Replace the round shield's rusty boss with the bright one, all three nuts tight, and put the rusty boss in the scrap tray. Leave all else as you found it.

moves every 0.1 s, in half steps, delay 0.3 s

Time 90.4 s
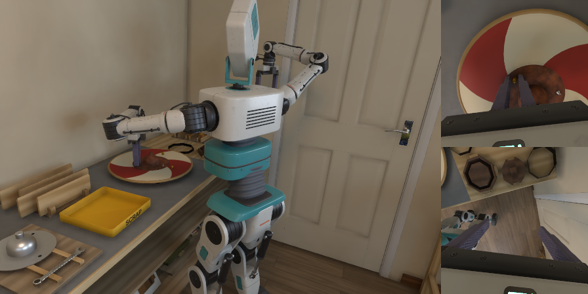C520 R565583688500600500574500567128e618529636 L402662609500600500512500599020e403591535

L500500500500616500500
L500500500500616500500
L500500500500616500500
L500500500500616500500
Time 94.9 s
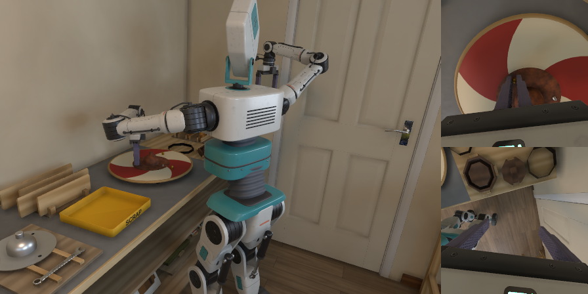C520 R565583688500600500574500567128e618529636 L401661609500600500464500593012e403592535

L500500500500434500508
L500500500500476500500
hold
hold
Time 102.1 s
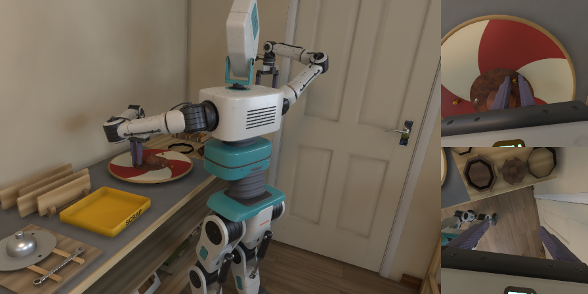C520 R565583688500600500574500567128e618529636 L401661609500600500406500535020e403593534

L500498500500616500500
L500498500500616500500
L500500500500616500500
L500500500500616500500
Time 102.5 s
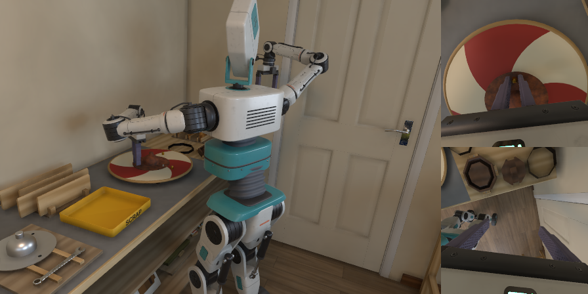C520 R565583688500600500574500567128e618529636 L401661609500600500449500586020e403592535

L500500500500616500500
L500500500502616500500
L500500500502616500500
L500500500500616500500
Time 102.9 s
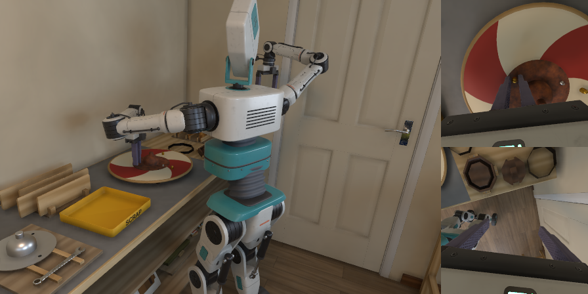C520 R565583688500600500574500567128e618529636 L401661609500600499543501590020e403590535

L500500500500614500500
L500500500500614500500
L500500500500616500500
L500500500500616500500e498486499
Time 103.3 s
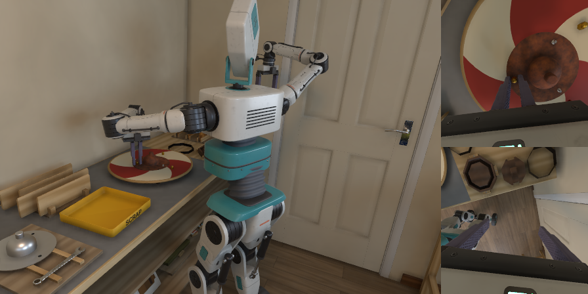C520 R565583688500600500574500567128e618529636 L402661609500600500594500535020e402589534

L500500500500616500500
L498500500500616500500
L500500500500616500500
L500500500500616500500
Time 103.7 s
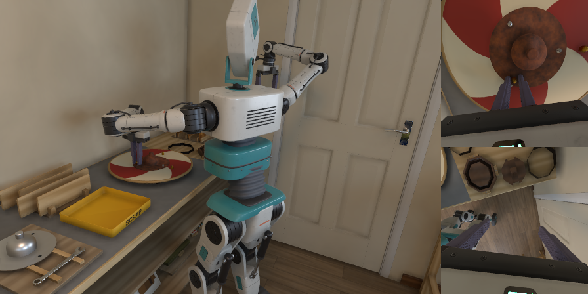C520 R565583688500600500574500567128e618529636 L401661609500600500581500442020e402586535

L500500500500616500500
L500500500500616500500
L500500500500616500500
L500500500500616502500
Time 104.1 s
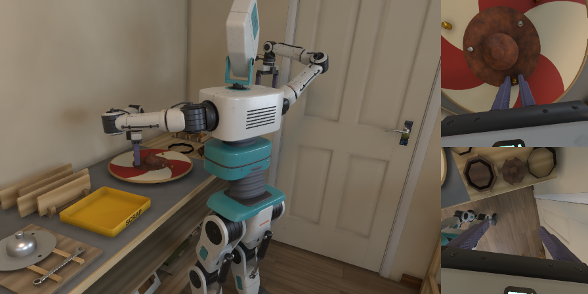C520 R565583688500600500574500567128e618529636 L401661609500600500508500400020e402586535

L500500500500608502480
L500500500500568500500
hold
L500500500
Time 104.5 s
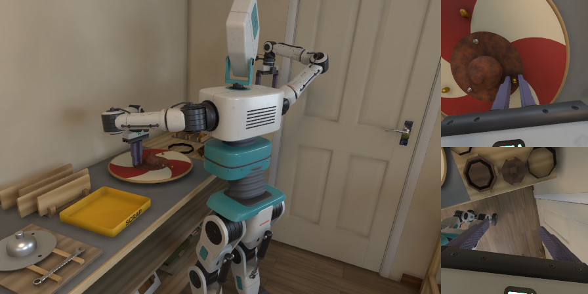C520 R565583688500600500574500567128e618529636 L402661609500600500430500428020e402585535

hold
L500500500500500500500
hold
hold
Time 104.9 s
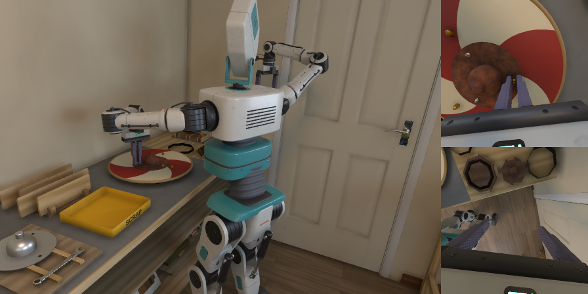C520 R565583688500600500574500567128e618529636 L401661609500600500423500436012e402585535

L500500500500454500500
L500500500500408500500
L500500500500392500500
L500500500500392500500
L500500500500390500500e500498500
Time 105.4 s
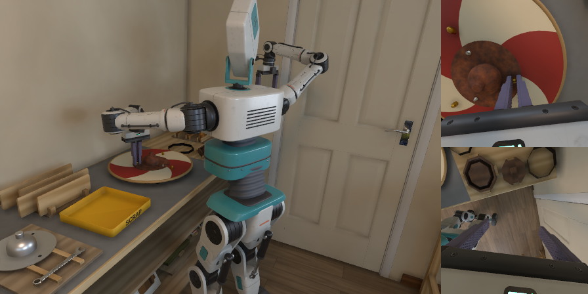C520 R565583688500600500574500567128e618529636 L401661609500600500440500420012e402585535

L500500500500390500500
L500500500500390500500
L500500500502390500500
L500500500502390500500
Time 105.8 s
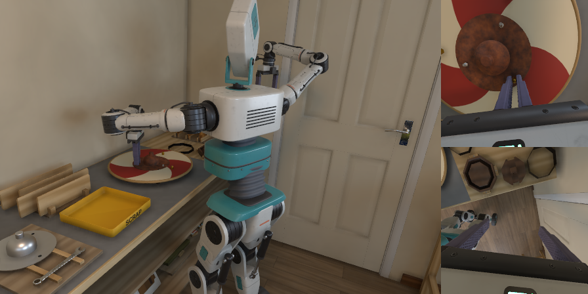C520 R565583688500600500574500567128e618528636 L401661609500600500518500402012e402585535

L500500500500390500500
L500500500500390500500
L500500500502392500500
L500500500502392500500
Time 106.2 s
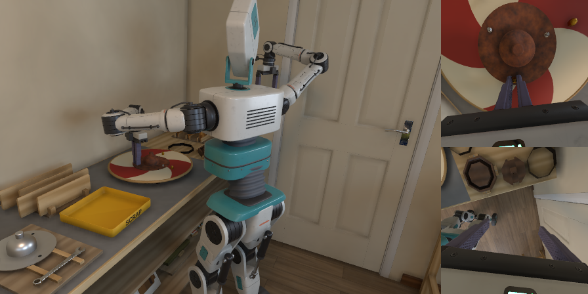C520 R565583688500600500574500567128e618529636 L401661609500600500584500447012e402587535

L500500500500390500500
L500500500500390500500
L500500500500390500500e500500500
L500500500500390500500
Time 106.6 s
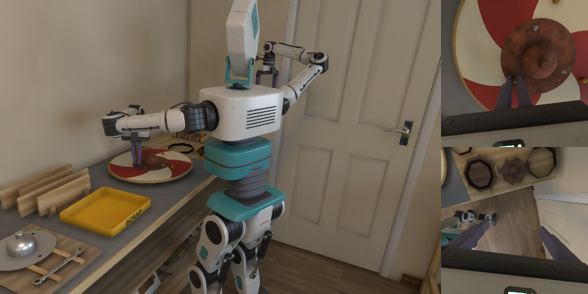C520 R565583688500600500574500567128e618529636 L401661609500600500597500525012e402589535

L500500500500390500500
L500500500502390500500
L500500500502390500500
L500500500500390500500
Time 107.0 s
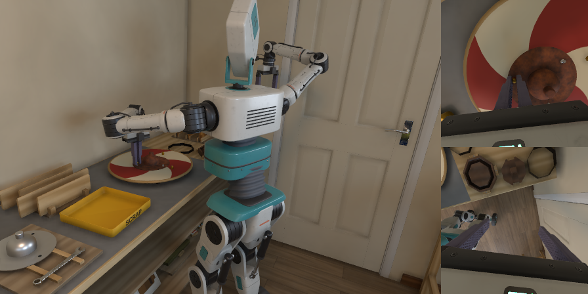C520 R565583688500600500574500567128e618529636 L401661609500600500547500588012e402589535

L500500500500390500500
L500500500500390500500
L500498500500398500500
L500496500500438500500
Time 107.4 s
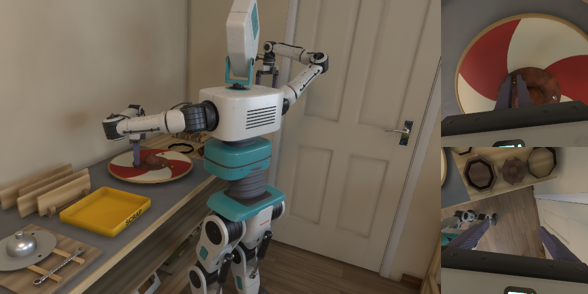C520 R565583688500600500574500567128e618529636 L401661609500600500476500597012e403591534

L500492500500478500500
hold
hold
hold
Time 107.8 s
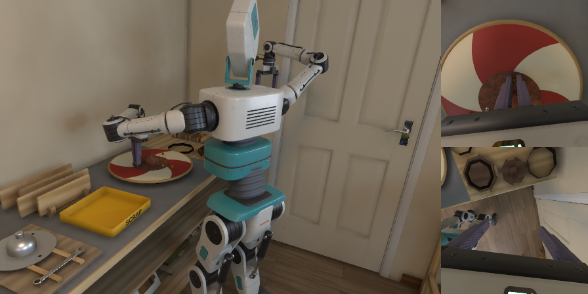C520 R565583688500600500574500567128e618529636 L401660609500600500420500560012e403593535

L490492492
L475486483
L454492470
L439506461
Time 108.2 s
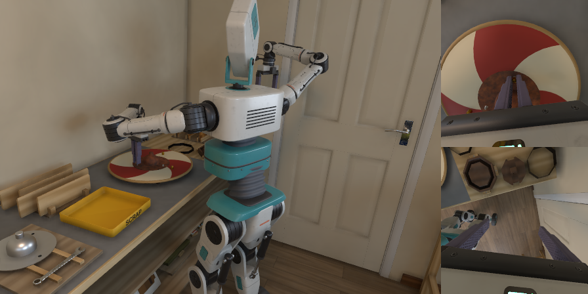C520 R565583688500600500574500567128e618529636 L401660609500600500420500559012e403592534

L454520472
L481528488500500500518
L495520497
hold
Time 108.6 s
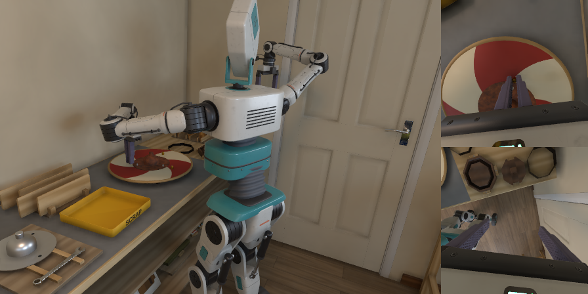C520 R565583688500600500574500567128e618529636 L391659602500600500419500559012e402591528

hold
hold
hold
L500478502500506500500
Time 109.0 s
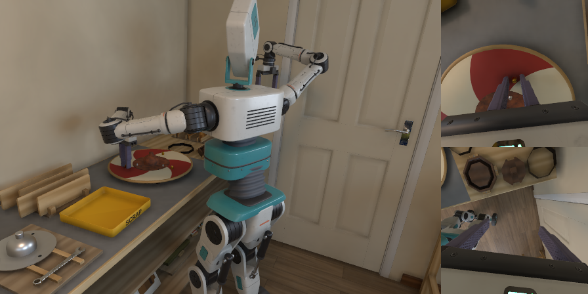C520 R565583688500600500574500567128e618529636 L390662602500600500420500559030e402592528

L502454501500512500500
L510426506500522500500
L522412515500530500500
L553432535500534500500e499466531
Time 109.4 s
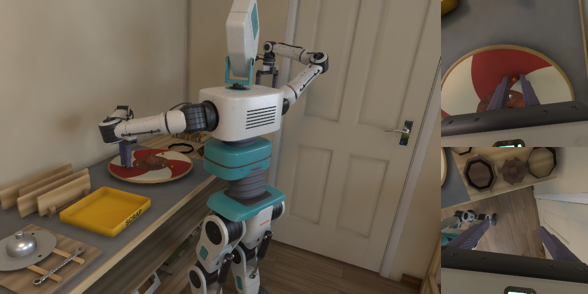C520 R565583688500600500574500567128e618529636 L390659602500600500421500562030e402592528

L584466552500534500516e506480552
L596488559500532500500e514500560
L592496556500528500500e517502564
L570500543500520500500e516502552
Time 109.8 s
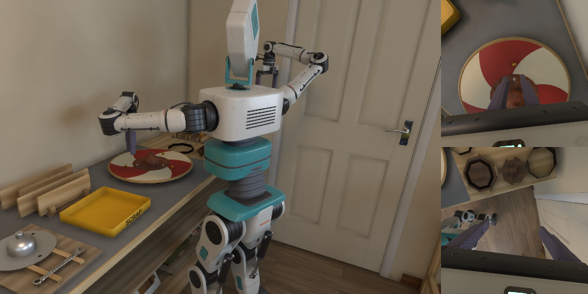C520 R565583688500600500574500567128e618529636 L398644607500600500437500578030e401585531

L546500530500512500500
L522500515500506498500
hold
hold
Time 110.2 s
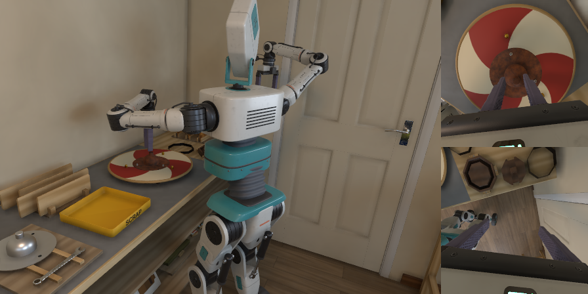C520 R565583689500600500574500567128e618529636 L416643618499600500453500588046e404585544

L500500500502500500500
hold
hold
hold
